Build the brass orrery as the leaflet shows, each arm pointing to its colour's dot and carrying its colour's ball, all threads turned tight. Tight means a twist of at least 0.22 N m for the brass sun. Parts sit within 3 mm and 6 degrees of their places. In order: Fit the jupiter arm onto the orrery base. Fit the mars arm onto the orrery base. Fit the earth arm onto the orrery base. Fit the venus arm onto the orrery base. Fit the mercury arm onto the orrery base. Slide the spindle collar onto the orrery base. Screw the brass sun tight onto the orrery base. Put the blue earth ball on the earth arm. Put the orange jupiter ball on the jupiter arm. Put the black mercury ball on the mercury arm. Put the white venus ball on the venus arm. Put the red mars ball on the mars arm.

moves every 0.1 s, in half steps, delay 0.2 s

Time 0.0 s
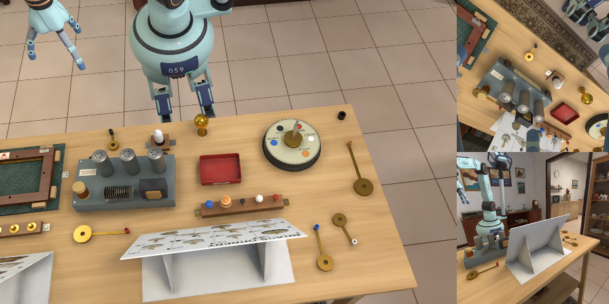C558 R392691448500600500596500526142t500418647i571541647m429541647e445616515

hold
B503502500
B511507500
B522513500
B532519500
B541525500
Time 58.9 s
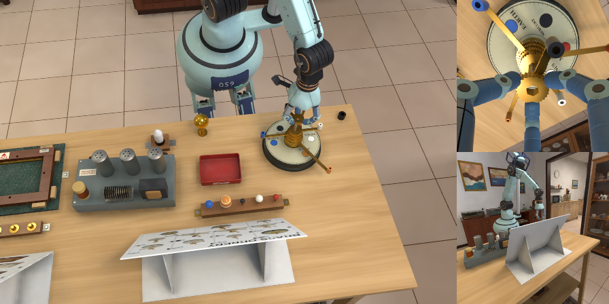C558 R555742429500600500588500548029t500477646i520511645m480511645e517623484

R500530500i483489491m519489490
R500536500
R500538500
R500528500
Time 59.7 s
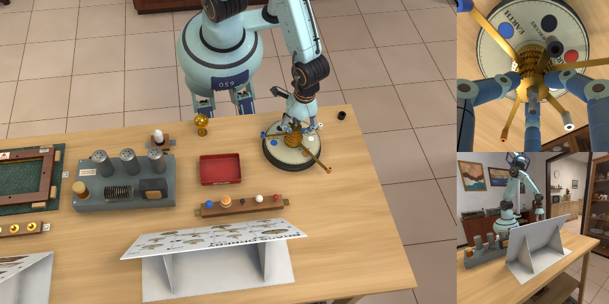C558 R555753429500600500588500548029t500477646i520511645m481511645e521627478

Rt500512495i486492493m514491493
Rt500504498i495497498m505497498
Rt500499500i501500500m499500500
R500496500t500497500i503501500m497501500
R500486500t500495500i504502500m496502500
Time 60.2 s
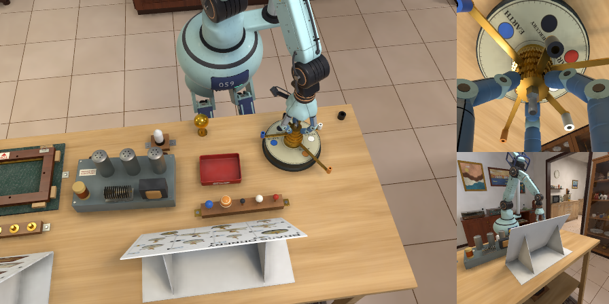C558 R555753429500600500588500548031t500476646i521511645m479511646e521627478

R500470500i503502500
R502448501m497502500
R506434505t500500501i500501501m499501501
R523446516i500501501
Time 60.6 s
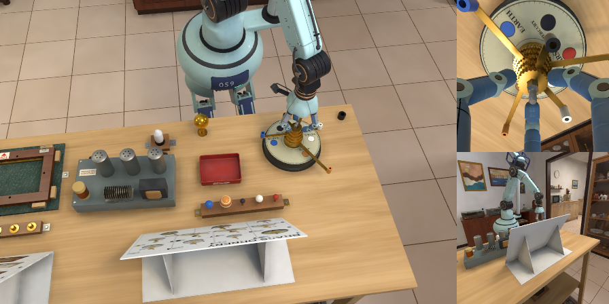C558 R555746429500600500588500548040t500471646i524513645m476513646e518625482

R542470528m500501501
R563500540502498501500
R578522550
R583536553t500499500
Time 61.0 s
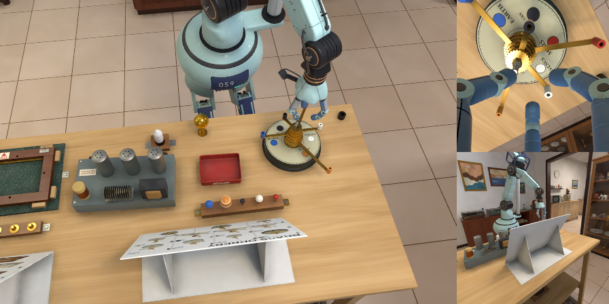C558 R564739435500600500587500549041t500472647i525514646m475514647e519623486

R582544555
R578552552501498498500
R577556551
R574558549i501500500
